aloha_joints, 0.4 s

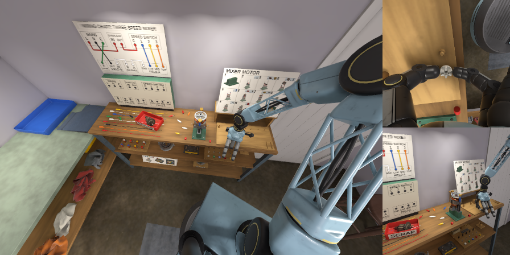R joints -2 38 29 124 -40 28 -129, 540 236 3, 0 0 -100, -98 -20 0, 23, tips 0 -24 157, 30 125 157, 0 22 160, -30 125 157. Torso joints 530. Camera 14 242 805, 50 31 -81, 53 -85 0
[-0.031, 0.659, 0.515, 2.163, -0.704, 0.487, -2.248, 0.15, 0.000, -0.024, 0.157, 0.030, 0.125, 0.157, 0.000, 0.022, 0.160, -0.030, 0.125, 0.157, 0.530]

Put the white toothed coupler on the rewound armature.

[-0.025, 0.653, 0.524, 2.163, -0.697, 0.495, -2.254, 0.12, 0.000, -0.024, 0.158, 0.030, 0.124, 0.158, 0.000, 0.019, 0.160, -0.030, 0.124, 0.158, 0.530]
